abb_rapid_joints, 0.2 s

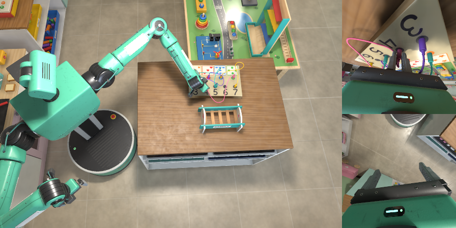R joints 97 46 -64 117 -70 115 -103, 458 -203 386, 0 0 -100, 0 100 0, 110. L joints 20 97 -49 99 56 -65 105, 409 756 68, 5 53 -85, -99 11 1, 15. Torso joints 606. Base. Camera 770 72 1491, -24 25 -94, 69 72 1
T_ROB_R: MoveAbsJ [97.5,45.6,-64.2,116.5,-69.9,114.9,-103.5], vmax, fine, tool0;
T_ROB_R: g_MoveTo 110.0;
T_ROB_L: MoveAbsJ [20.2,97.1,-48.6,99.1,56.5,-65.2,104.6], vmax, fine, tool0;
T_ROB_L: g_MoveTo 14.6;
Set_torso [606.2];
Set_base [0.0,0.0,0.0];

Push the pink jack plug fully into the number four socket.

T_ROB_R: MoveAbsJ [97.5,45.5,-64.2,116.4,-70.0,114.9,-103.4], vmax, fine, tool0;
T_ROB_L: MoveAbsJ [20.1,96.6,-48.8,98.7,56.2,-65.0,104.6], vmax, fine, tool0;
T_ROB_L: g_MoveTo 11.1;
Set_base [0.1,0.1,0.0];
